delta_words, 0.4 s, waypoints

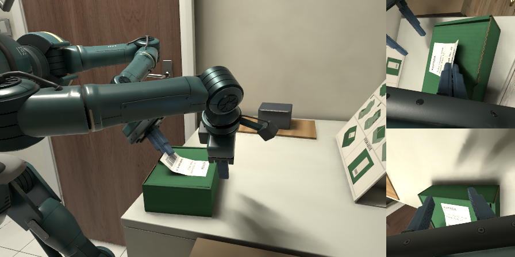R 61 272 561, 10 85 52, -17 53 -83, 60. L -70 280 629, 60 64 -48, -68 73 13, 0. Base. Camera 382, -1 33 94, 100 3 0

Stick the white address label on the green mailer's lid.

R left 5 down 1 away 5 tipnear 3 tipleft 1 L left 1 down 2 open 1 B500500500
